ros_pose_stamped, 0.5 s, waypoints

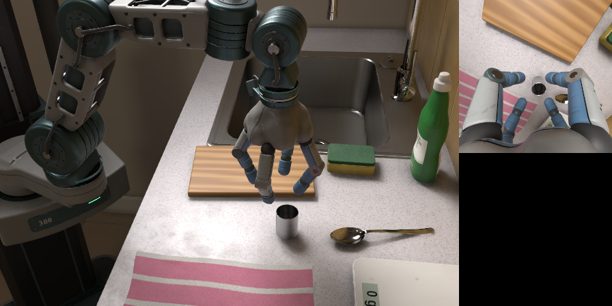R 539 306 1005, -1 0 -100, 87 50 -1, 60, tips 0 -40 158, 39 0 158, 0 39 157, -39 0 158. Camera 1053 -148 1549, -67 47 -58, 59 80 -4
pose: {position: {x: 0.5390, y: 0.3060, z: 1.0045}, orientation: {x: -0.500, y: -0.866, z: 0.002, w: 0.002}}
gripper: {position: 0.0599}
thumb: {thumb_x: 0.0000, thumb_y: -0.0397, thumb_z: 0.1577}
index: {index_x: 0.0391, index_y: 0.0000, index_z: 0.1576}
middle: {middle_x: 0.0000, middle_y: 0.0392, middle_z: 0.1574}
ring: {ring_x: -0.0394, ring_y: 0.0000, ring_z: 0.1577}

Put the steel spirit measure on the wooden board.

pose: {position: {x: 0.5628, y: 0.3031, z: 1.0009}, orientation: {x: -0.522, y: -0.853, z: 0.000, w: -0.002}}
thumb: {thumb_x: 0.0000, thumb_y: -0.0399, thumb_z: 0.1577}
index: {index_x: 0.0391, index_y: 0.0000, index_z: 0.1567}
middle: {middle_x: 0.0000, middle_y: 0.0391, middle_z: 0.1567}
ring: {ring_x: -0.0400, ring_y: 0.0000, ring_z: 0.1576}
